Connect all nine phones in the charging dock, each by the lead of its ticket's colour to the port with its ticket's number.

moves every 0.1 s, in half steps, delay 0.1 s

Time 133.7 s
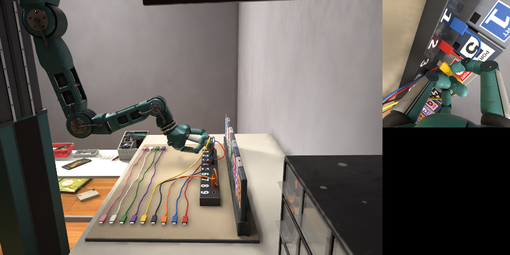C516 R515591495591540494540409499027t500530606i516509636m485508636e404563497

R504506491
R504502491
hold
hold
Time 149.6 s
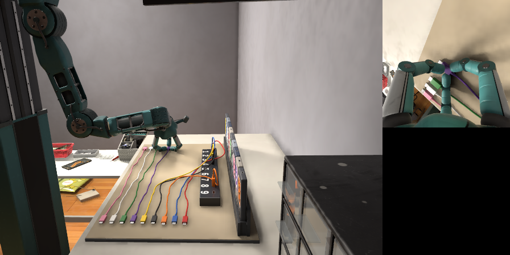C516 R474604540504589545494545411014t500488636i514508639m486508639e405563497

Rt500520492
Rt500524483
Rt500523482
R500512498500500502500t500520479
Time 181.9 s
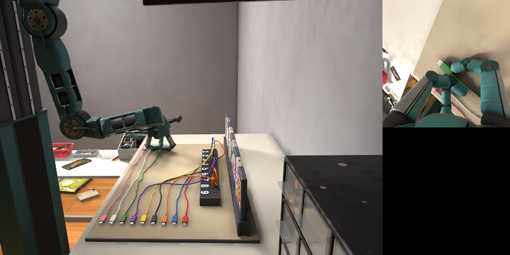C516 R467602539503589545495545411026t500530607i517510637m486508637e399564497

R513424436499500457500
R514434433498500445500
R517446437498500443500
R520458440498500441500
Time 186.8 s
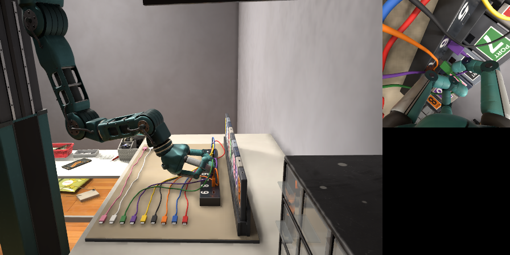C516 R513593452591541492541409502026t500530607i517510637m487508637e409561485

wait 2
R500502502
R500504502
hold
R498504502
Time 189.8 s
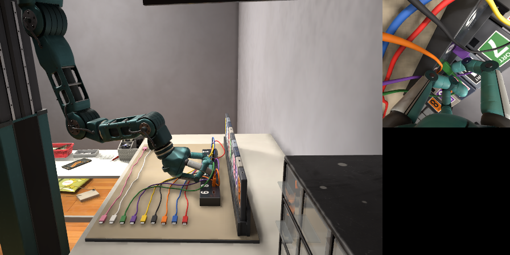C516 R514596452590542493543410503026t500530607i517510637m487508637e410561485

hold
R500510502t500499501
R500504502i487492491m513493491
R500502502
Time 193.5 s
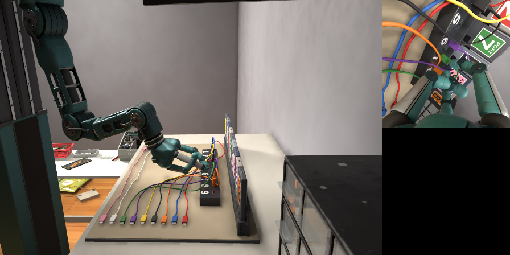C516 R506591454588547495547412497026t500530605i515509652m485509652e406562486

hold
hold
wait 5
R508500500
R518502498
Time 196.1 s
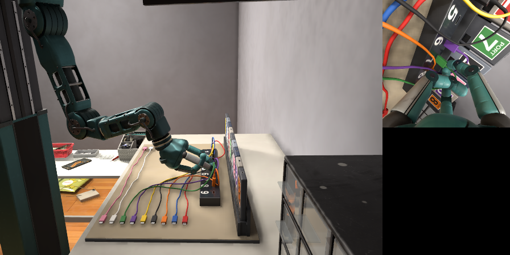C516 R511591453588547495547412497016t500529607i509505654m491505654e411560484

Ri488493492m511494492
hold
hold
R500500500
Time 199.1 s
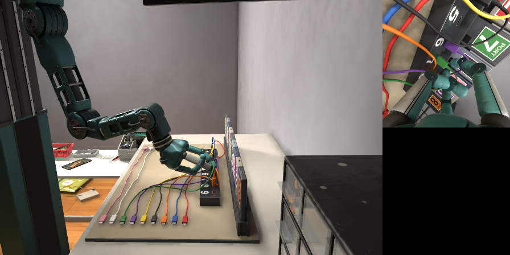C516 R511591453588547495547412497027t500530606i516509653m484509653e411560484

R454470512511510496500t500500501
R470454521523518493500t500500501
R486454528529524492500
R497462531531524493500
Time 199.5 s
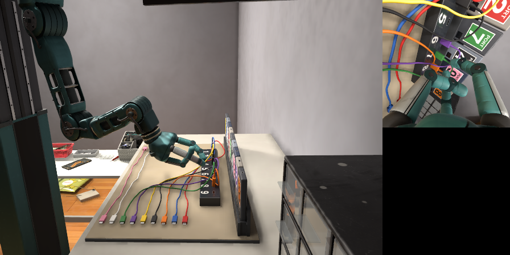C516 R503584456589545492543411484027t500530607i515509653m484509653e404563487

R499470535534522495500t500500499
R499472535534522495500
R497478535534522497500
R498480537535522499500t500500501
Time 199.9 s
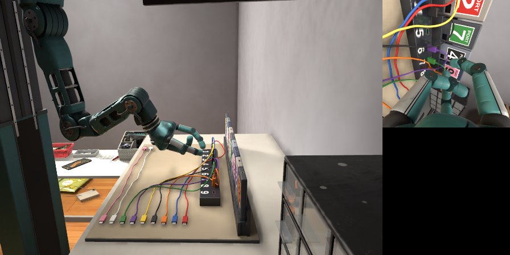C516 R503578463589544487535416458027t500530606i515509653m484509653e402563488

R497484542535520503500
R495488542536518505500
R493490544536516506500
R491494545536516506500t500500499
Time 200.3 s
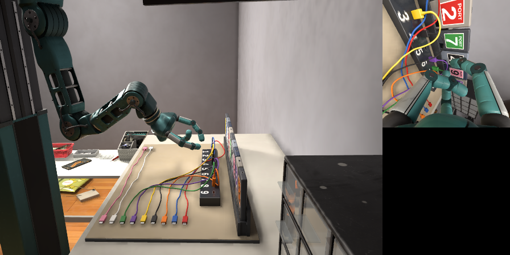C516 R502575470587548485529428436027t500530607i515509653m484509653e402563490

R488496550535516509500
R484498550536516513500
R483500553534514515500t500500501
R481502553534512517500t500500501
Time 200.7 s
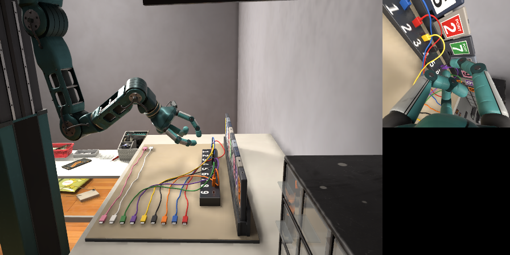C516 R500575482581558489523451416027t500530606i515509653m484509653e401563491

R479504556534512517500
R477504556535512519500
R471506557533510521500t500500499
R470506558532508524500
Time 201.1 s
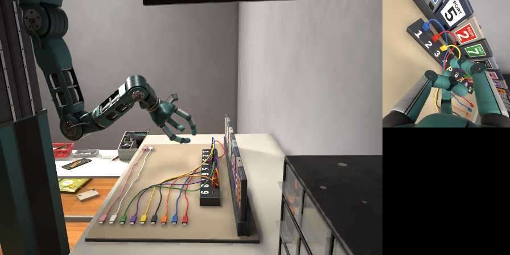C516 R495576493572569498520476405027t500530607i515509653m484509653e401564492

R468506560530508524500
R466506561530508526500t500500501
R462508559529506529500
R457508558529504529500
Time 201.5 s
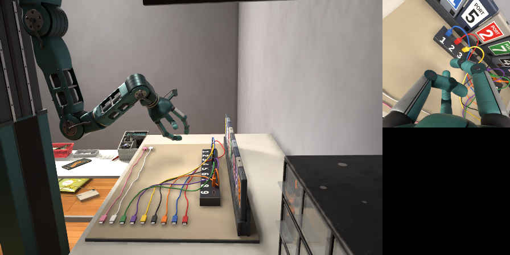C516 R488577506559580510516500401027t500530606i515509653m484509653e400564493

R455508559527504531500
R453508557525504531500t500500499
R451510556524502534500
R448512554524500534500
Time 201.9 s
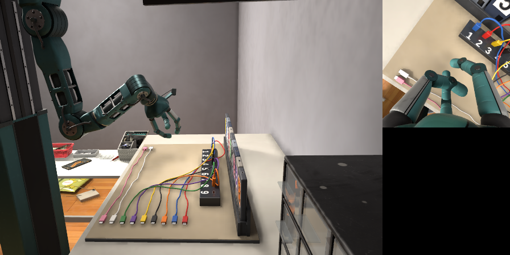C516 R478579519541588524510522403027t500530606i515509653m484509653e399564494

R448512554522500534500
R446516553520500535500t500500501
R441526550520500537500
R440538544518500535500
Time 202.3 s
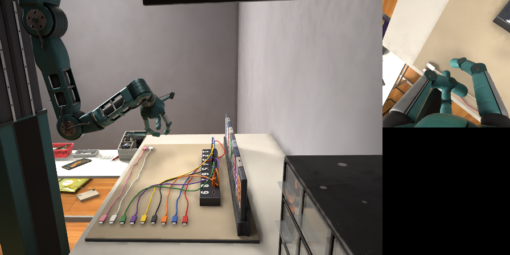C516 R467582530520591538503538407027t500530607i515509653m484509653e397564496

R446554534512500528500t500500499
R456566522509500521500
R473548510504500511500
R490520502t500500501
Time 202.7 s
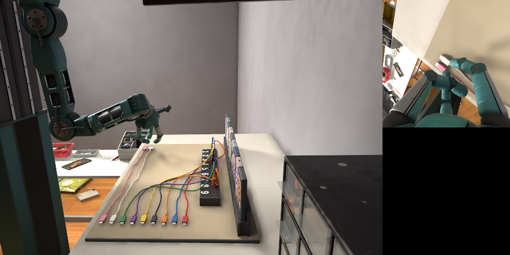C516 R456594537503589545495545411027t500530606i515509653m484509653e390565496

hold
hold
R502516500
R502530502
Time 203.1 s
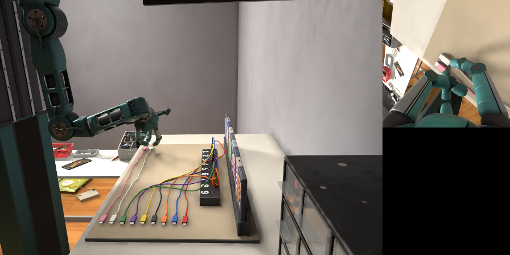C516 R456595537503589545495546411027t500530607i515509653m484509653e389565496

R500532500
R500522500
R500512500
R502504500
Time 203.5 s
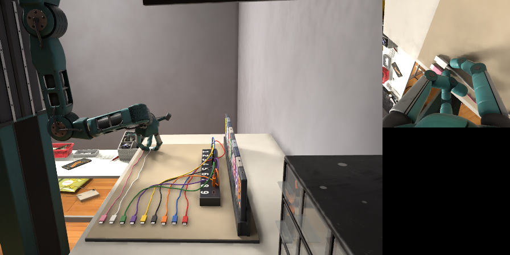C516 R456600537502589545495546411027t500530607i515509653m484509653e388565496

R508500500
R518500498
R522500499
R522500499
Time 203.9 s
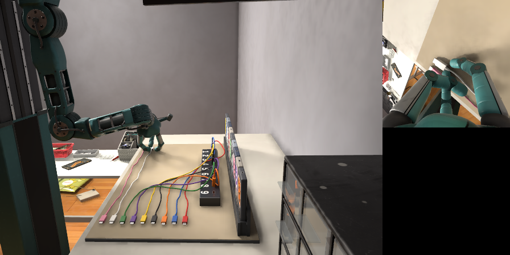C516 R458601537503589545495546411027t500530607i515509653m484509653e390565496

R522500499
R520498500
R512492499
R502486502
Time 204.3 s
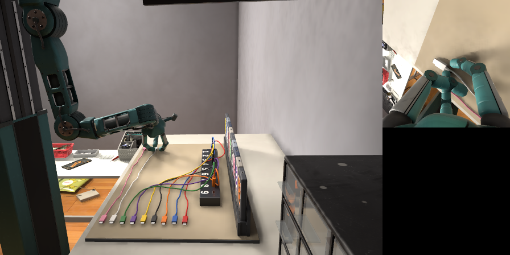C516 R462600537503589545495546411027t500530607i515509653m484509653e394565496

R493478504
R489472506
R491480506500498500500
hold
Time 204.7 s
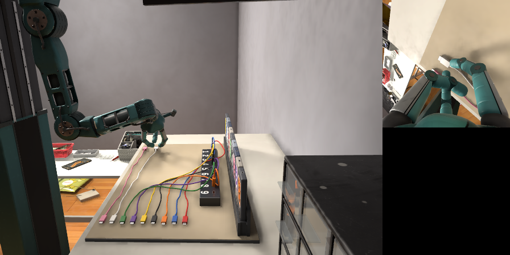C516 R461596537503589545495545411027t500530607i515509653m484509653e394565496

hold
R500500500
R500500500t500489510i502501491m498501491
R499504504500498500500t500463526i504502484m496502484
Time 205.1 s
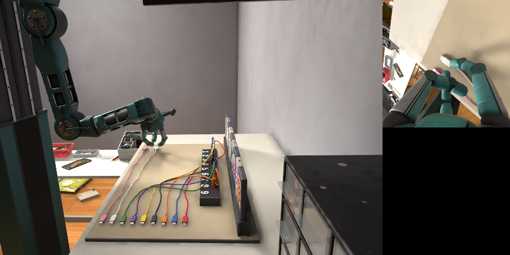C516 R461595538502589545495545411027t500530607i515509653m484509653e394565496

R498508509500496500500t500455527
R499510513500496500500
R499510513500496500500t500478508
R500510510500494500500t500490502
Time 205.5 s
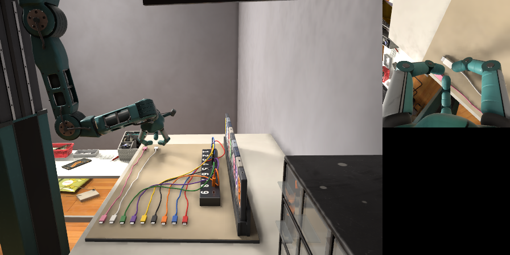C516 R461597540501589545498545411022t500485635i518511637m481511637e394565496

R500512510500494500500
R499518506
R498524502
R500524500
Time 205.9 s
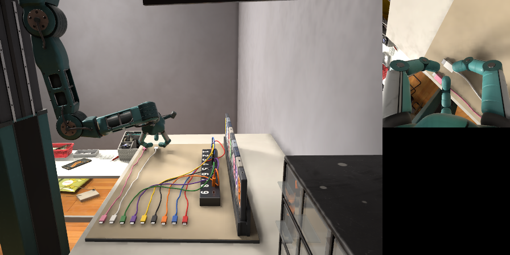C516 R460600541500589545500545411027t500478637i519511637m481511637e395564497

R500522500
R500516500
R500512500
R500506500
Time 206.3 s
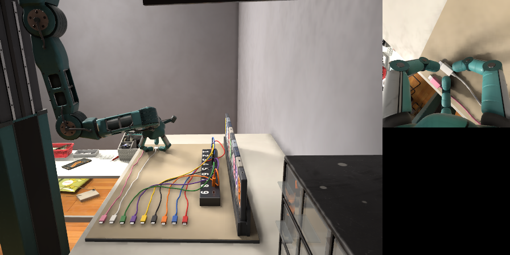C516 R461604541500589545500545411027t500478637i519511637m481511637e395565497

R500504500
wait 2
Rt500506500i496498500m505497500
Rm509495500
Ri496498500m504498500
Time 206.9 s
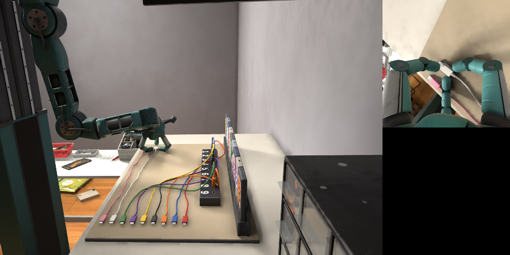C516 R461604541500589545500545411026t500479637i518511636m481511636e395565497

Rt500504500i496498500m504498500
Rt500504500i500500501m499500500
Rt500501500i499500500m501500500
Rt500503497i493496496m507496495
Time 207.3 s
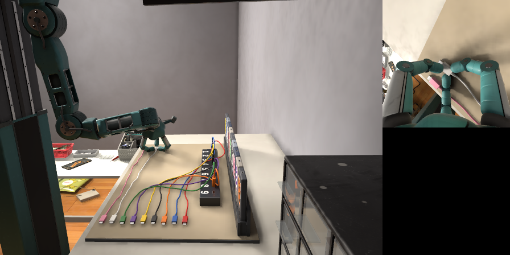C516 R461605541500589545500545411017t500485637i516509637m485508637e395565497

Rt500509492i484491488m516491487
Rt500515487i477486479m524486478
Rt500513489i475485476m526485475
Rt500507495
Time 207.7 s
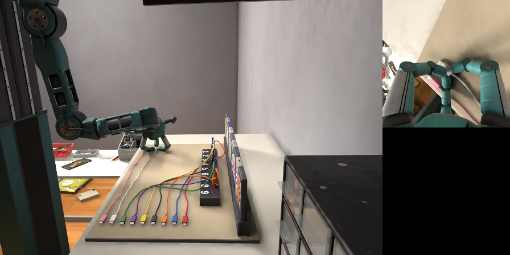C516 R461605541500589545500545411010t500495629i516509636m486508637e395565497

Rt500500502i475486477m525486476
Rt500496505i477487480m523487479
Rt500495505i479488483m521488482
Rt500495503i481489485m519489484
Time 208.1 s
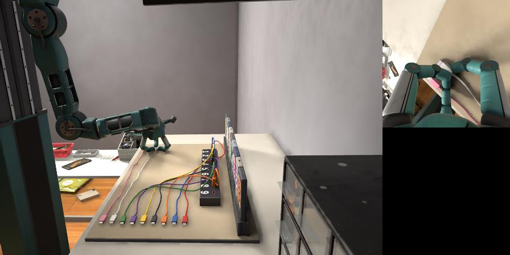C516 R461605541500589545500545411007t500500626i516509636m486508637e395565497

Ri483490487m517490486
Rt500498501
Rt500500499i482489485m518489484
Rt500502498i479488483m521488482
Rt500517494
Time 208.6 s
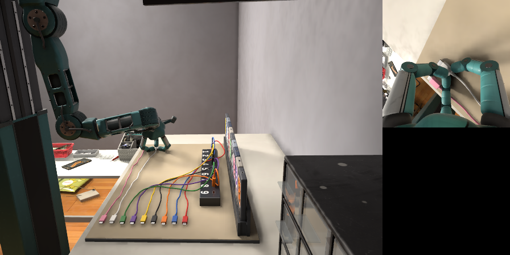C516 R461605541500589545500545411010t500495629i516509637m486508637e395565497

Rt500517494
Rt500517493
Rt500516488
Rt500516486
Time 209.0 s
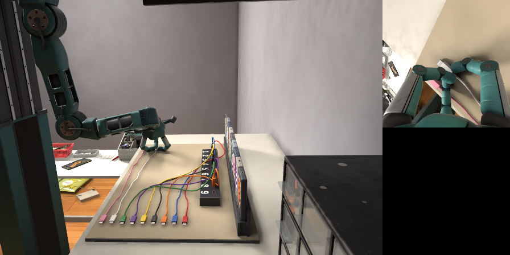C516 R461605541500589545500545411015t500512623i516509637m486508637e395565497

Rt500513487
hold
hold
hold
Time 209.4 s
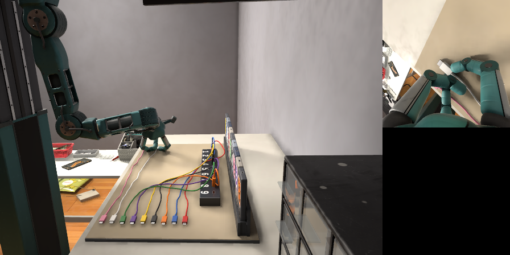C516 R461605541500589545500545411026t500529608i516509637m486508637e395565497

hold
R501476512
R502450530
R505436562
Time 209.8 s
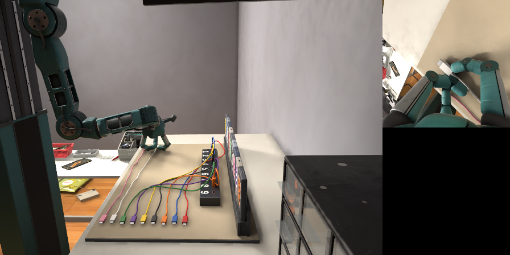C516 R461602543500589545500545411026t500530607i516509637m486508637e395565497

R508434582
R507426560
R510416516501500496500
R514420468501500477500
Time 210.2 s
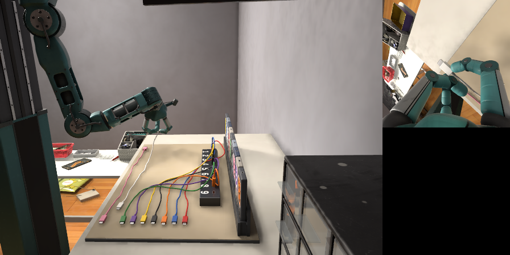C516 R462587555500589545500545411026t500530607i516509637m486508637e400564499

R518428441499500457500
R518444433498500445500
R519456439498500441500
R522468442498500441500
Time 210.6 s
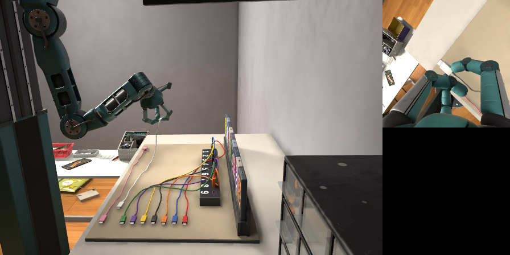C516 R466573544527586544513542410026t500530607i516509637m486508637e398564498

R525474445497500439500
R525480447497500439500
R525484445498500441500
R527486445498500441500
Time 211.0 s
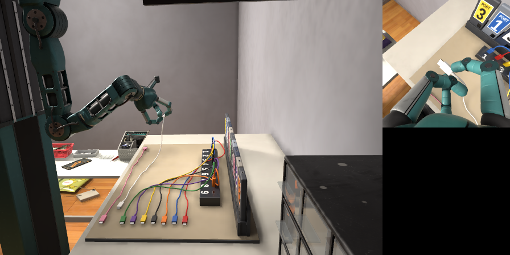C516 R472568533560568542529531409026t500530607i516509637m486508637e386565496

R527488447496500442500
R528492451489498441500
R530494450483494442500
R530498449479494443500
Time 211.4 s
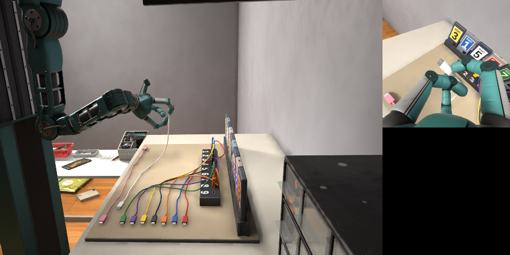C516 R478565522582541540539511409026t500530607i516510637m486508637e378565498

R532498448476494446500
R532500448472496447500
R534502448467498450500
R536504447463502453500
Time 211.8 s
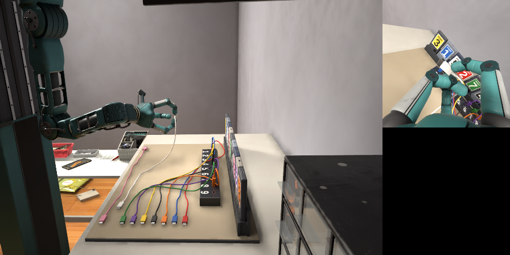C516 R485564511591515539542479411026t500530607i517510637m486508637e380565499

R538506447462506455500
R539510444457508462500
R541512442451512472500
R543514442448514487500
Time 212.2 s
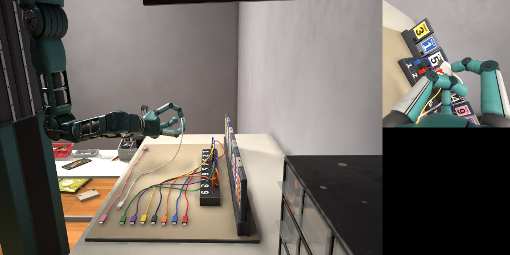C516 R492565500594499534528444422026t500530607i517510637m486508637e384565497

R543518442445516500500
R541520444445518510500
R538522449444518514500
R535524456445516518500
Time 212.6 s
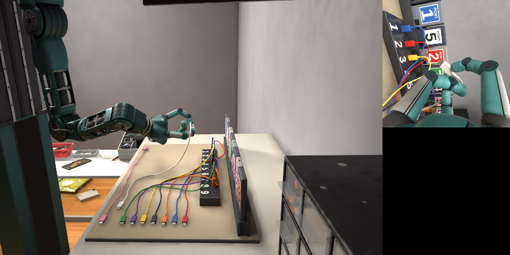C516 R501569487597510522521419446026t500530607i517510637m486508637e390565494

R534528458445514520500
R533530462445512522500
R531536465445510522500
R532546469447508522500
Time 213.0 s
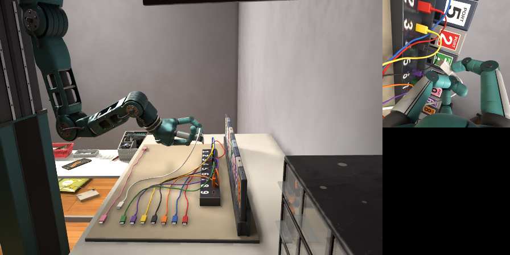C516 R507576478595530506530407478026t500530607i517510637m486508637e398564492

R531556473451508521500
R529564482468504513500
R525566491
R513550495
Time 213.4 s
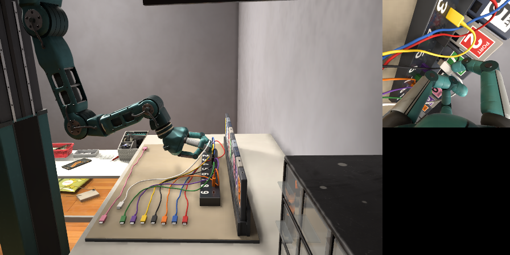C516 R514588473591540493540409503026t500530607i517510637m487508637e405563492

R504524499
hold
hold
R500500500
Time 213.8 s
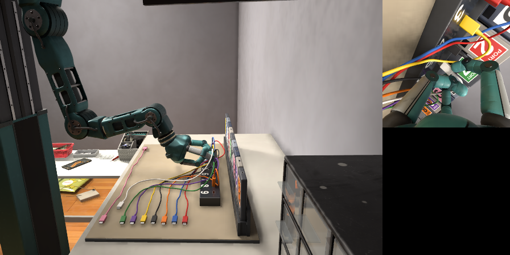C516 R515593473591540493540409503026t500530607i517510637m487508637e405563492

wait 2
R499502496
R501504496
R501506496
R502504498
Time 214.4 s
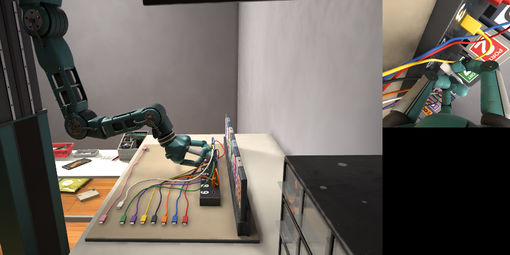C516 R515593472591540493541409502026t500530607i517510637m487508637e405563492

R500504500
R500504500
R498504500
R498504500
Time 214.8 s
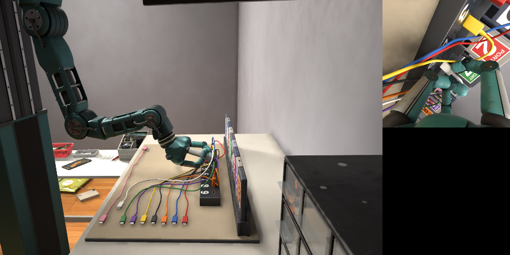C516 R515594472591540493540409502026t500530607i517510637m487508637e405563492

R500504500
R504504499
hold
R500504500
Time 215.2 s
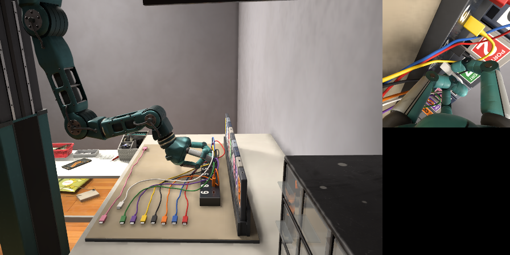C516 R515594472591540493540409502026t500530607i517510637m487508637e405563492

R498506500
R500508500
hold
hold
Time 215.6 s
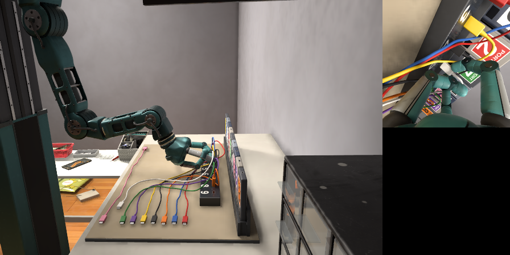C516 R515594472592540493540408503026t500530607i517510637m486508637e405563492

R500510500499502504500
R500512500
R500514500501500506500
R500516500501500506500
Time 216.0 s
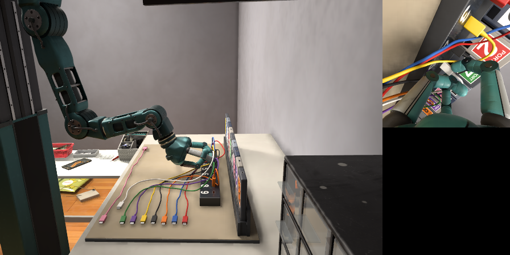C516 R515594472591540493541409503026t500530607i517510637m486508637e406562492

R500518500
R498520500499500506500
R500516500
R498518500
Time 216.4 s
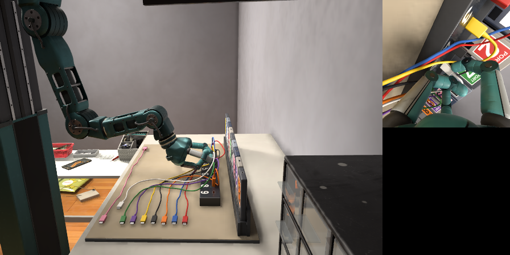C516 R515595472591542493542409503026t500530607i517510637m486508637e407562491

R498520500
R498522500
R498524500
hold
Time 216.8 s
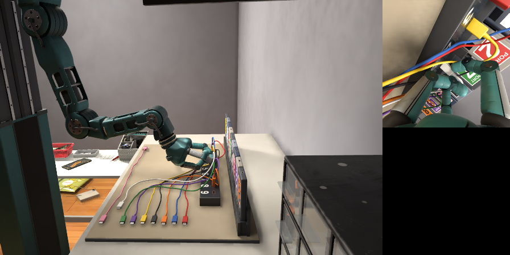C516 R515596472590542493542409503026t500530607i517510637m486508637e407562491

R500518500
hold
hold
R500510500i486492490m513492490
R498502500
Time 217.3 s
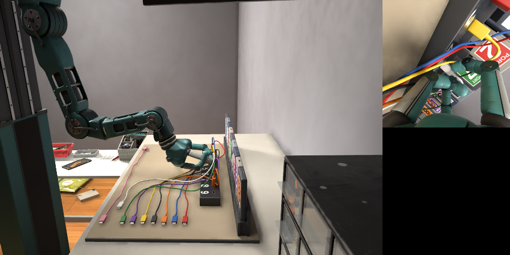C516 R515596472590542493542409503026t500530607i517510637m487508637e407562491

hold
R500502500
hold
Ri491495494m508495494
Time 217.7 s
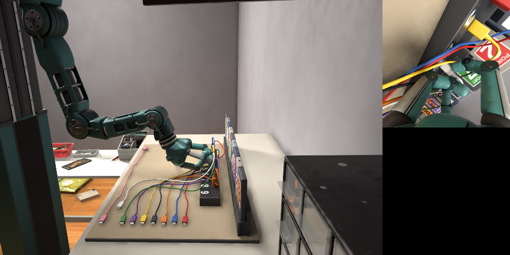C516 R515596472590543493544410502026t500530607i517510637m487508637e407562491

Rt500499501i501500500m499500500
Ri499499501m499500501
Rm501500500
Ri499500500
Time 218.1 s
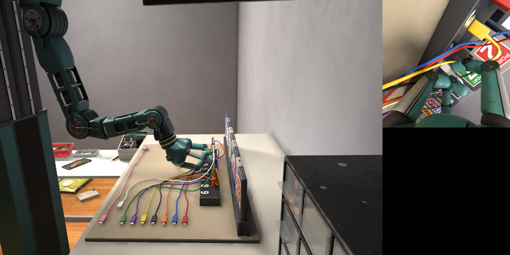C516 R515596472590544493544410503026t500529608i517510638m486508637e407562491

Ri499500500m501500500
hold
hold
hold
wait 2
